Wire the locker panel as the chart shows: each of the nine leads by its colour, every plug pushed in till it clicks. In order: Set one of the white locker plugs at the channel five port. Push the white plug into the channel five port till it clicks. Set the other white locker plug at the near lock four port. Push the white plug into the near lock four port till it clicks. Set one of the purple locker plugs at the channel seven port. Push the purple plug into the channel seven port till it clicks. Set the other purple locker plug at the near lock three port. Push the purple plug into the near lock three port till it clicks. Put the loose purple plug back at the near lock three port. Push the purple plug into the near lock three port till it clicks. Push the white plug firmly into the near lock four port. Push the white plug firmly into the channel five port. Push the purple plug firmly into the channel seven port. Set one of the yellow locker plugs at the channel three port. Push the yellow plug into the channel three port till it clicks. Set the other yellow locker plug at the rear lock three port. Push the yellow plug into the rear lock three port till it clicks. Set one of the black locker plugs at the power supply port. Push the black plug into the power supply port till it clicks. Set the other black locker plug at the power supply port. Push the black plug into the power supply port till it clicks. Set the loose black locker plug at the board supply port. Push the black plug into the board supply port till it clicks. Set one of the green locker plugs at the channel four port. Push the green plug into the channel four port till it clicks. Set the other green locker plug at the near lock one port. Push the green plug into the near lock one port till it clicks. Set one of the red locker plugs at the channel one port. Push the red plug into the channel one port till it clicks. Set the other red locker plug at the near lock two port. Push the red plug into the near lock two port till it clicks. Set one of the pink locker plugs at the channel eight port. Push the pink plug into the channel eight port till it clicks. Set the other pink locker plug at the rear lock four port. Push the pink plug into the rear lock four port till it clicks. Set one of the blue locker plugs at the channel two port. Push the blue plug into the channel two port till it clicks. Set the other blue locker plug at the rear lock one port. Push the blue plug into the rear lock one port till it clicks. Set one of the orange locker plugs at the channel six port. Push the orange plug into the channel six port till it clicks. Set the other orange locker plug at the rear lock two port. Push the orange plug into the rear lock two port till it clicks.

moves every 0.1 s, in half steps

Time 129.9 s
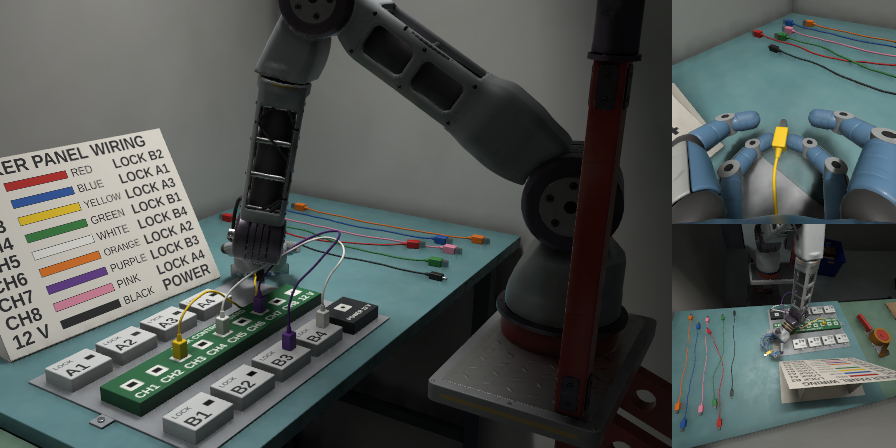C519 R468635581493550586600501508047t518469630i518532630m482509643r482482646e498513518

R499478496502500502500
R499452490501498506500
R497422476487498522500
R495404464473500536500
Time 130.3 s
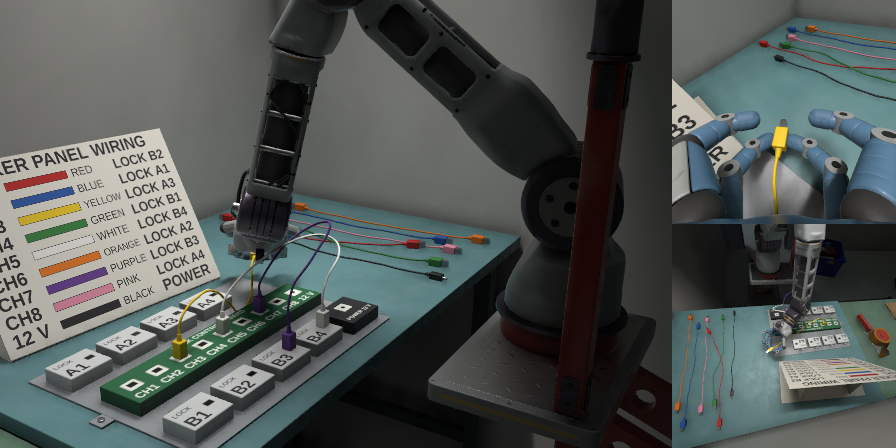C519 R467623577486554583599512509047t518470630i518532630m482509643r482482646e505504515

R494406454462502544500
R489426449456502545500
R483440448451504541500
R478452446447504538500
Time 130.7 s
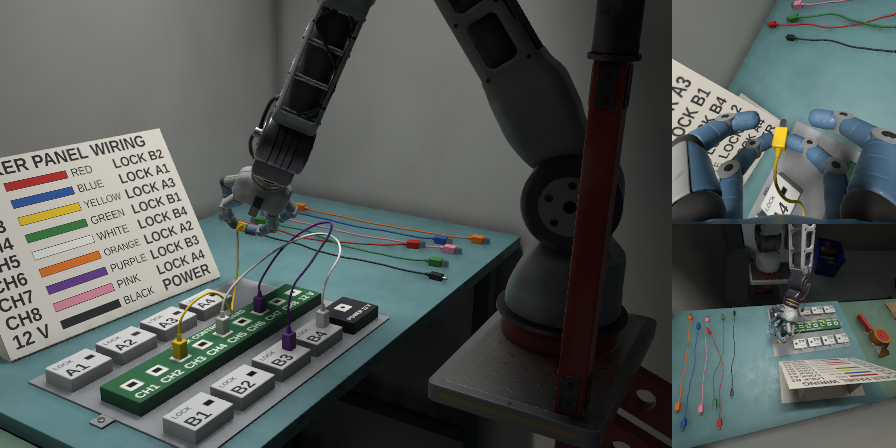C519 R464608566468571563590544496047t518469630i518532630m482509643r482482646e527484509

R474462443442504536500
R471470439442506532500
R469478438439508527500
R463482438439506523500
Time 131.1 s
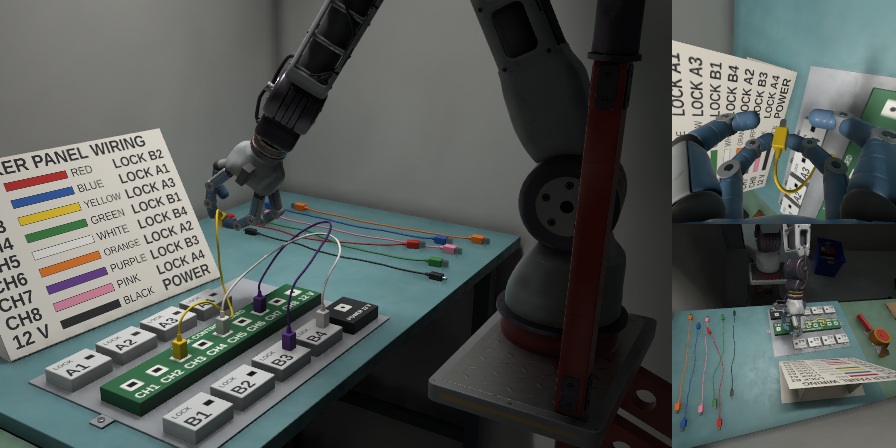C519 R457602551453582531577556470047t518470630i518532630m482509643r482482646e540477506

R464488446448504517500
R472496455459502508500
R477500463464500503500
R477504463466500503500
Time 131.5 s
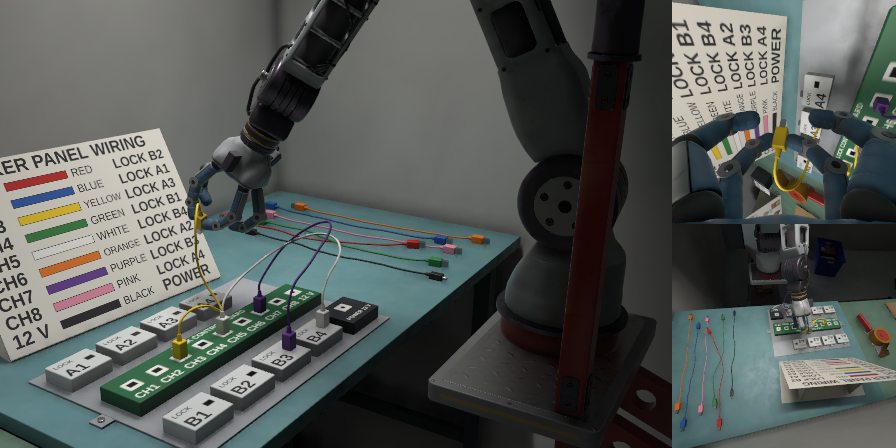C519 R451601541448585507573549452047t518470630i518532630m482509643r482482646e541477508

R465520448458500500500
R456544433447498495500
R462578447454496488500
R478600471468498484500
